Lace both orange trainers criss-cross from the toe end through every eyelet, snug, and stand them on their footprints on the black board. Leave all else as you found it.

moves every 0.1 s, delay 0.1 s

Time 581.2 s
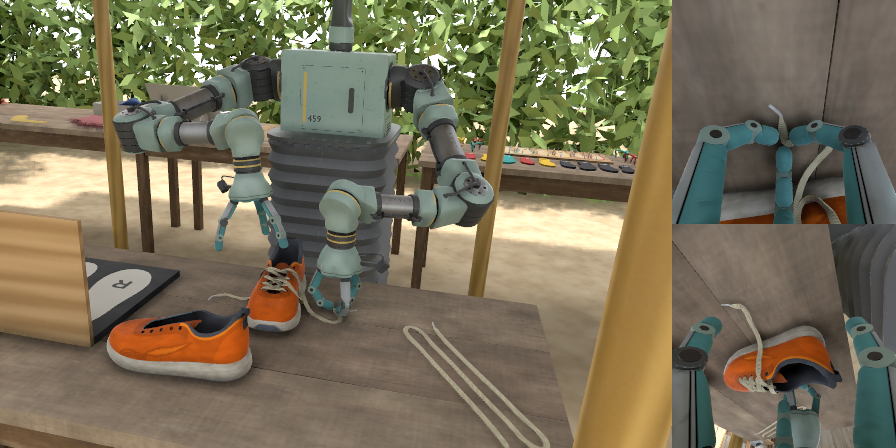C518 R459605538512599490592492538142t500418646i571541647m429541647e387552571 L505634513500600500527500404015t500515632i513492633m487492632e572576534

Lt500500501
hold
Lt500497501i496502500m503502500
Lt500496501i495503500m504502500
Lt500496501m504502500
L501499502t500496500i495503499m504502500
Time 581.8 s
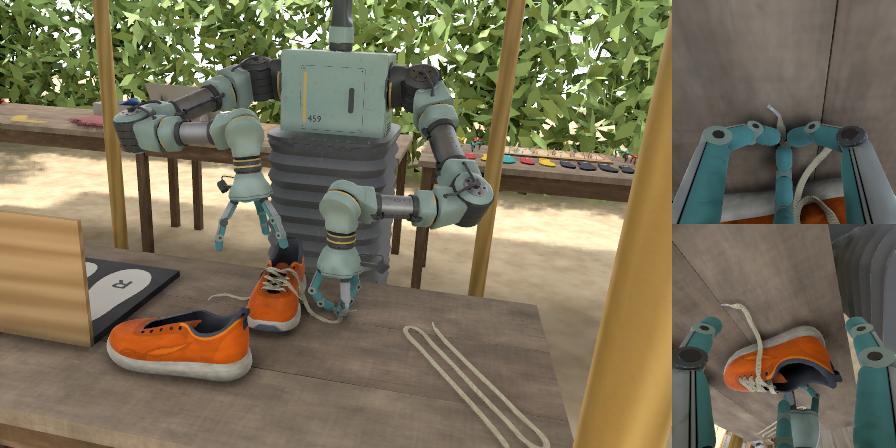C518 R459605538512599490592492538142t500418646i571541647m429541647e387552571 L505634512500600500527500404009t500512632i511494633m489494632e572576534

Lt500496500i495503499m504502500
L501500502t500496501i495503500m504503500
Lt500496501i495502500m504503500
Lt500501500i497502499m505503499
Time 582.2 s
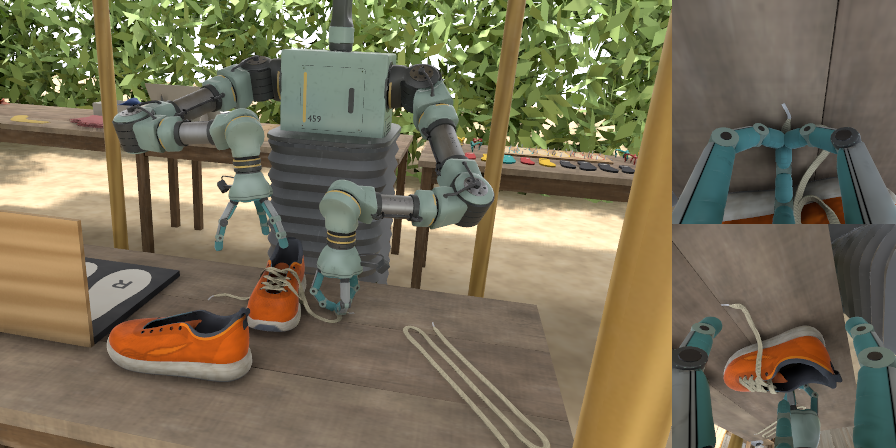C518 R459605538512599490592492538142t500418646i571541647m429541647e387552571 L505634513500600500527500404001t500508632i507496633m492495633e572576534

L500500501t500497498i496503497m504503497
Lt500495496i492504494m507504494
Lt500494497i492504494m507504494
L501499501
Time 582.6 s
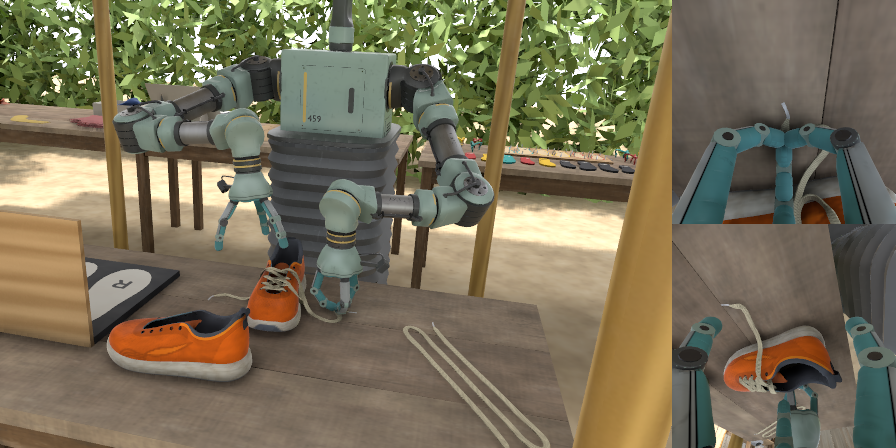C518 R459605538512599490592492538142t500418646i571541647m429541647e387552571 L505634513500600500527500404000t500508633i506497634m493496634e572576534

hold
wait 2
R501498504500501500500 L500487501
R503497508500502500500 L500476501500498500500
R504496511501503501500 L499472500500485501500
